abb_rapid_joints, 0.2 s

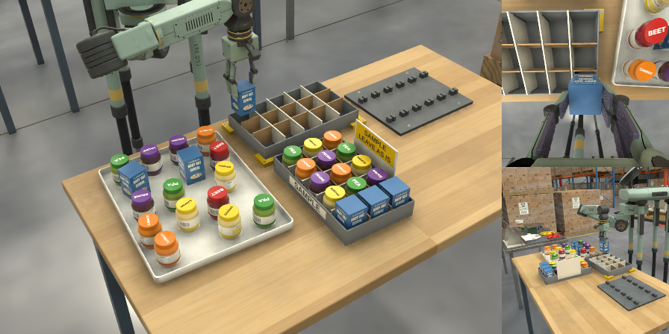R joints 19 109 -66 131 -60 94 93, 421 252 151, 0 0 -100, 40 -92 0, 51. Torso joints 604. Base. Camera 1828 131 1009, -77 7 -63, 13 99 -4
MoveAbsJ [19.5,109.1,-66.2,130.9,-60.3,94.5,92.9], vmax, fine, tool0;
g_MoveTo 50.6;
Set_torso [604.0];
Set_base [0.0,0.0,0.0];

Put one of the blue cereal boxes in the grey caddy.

MoveAbsJ [19.2,108.1,-67.2,131.7,-61.4,93.8,92.8], vmax, fine, tool0;
g_MoveTo 48.1;
Set_base [-0.2,0.2,0.0];
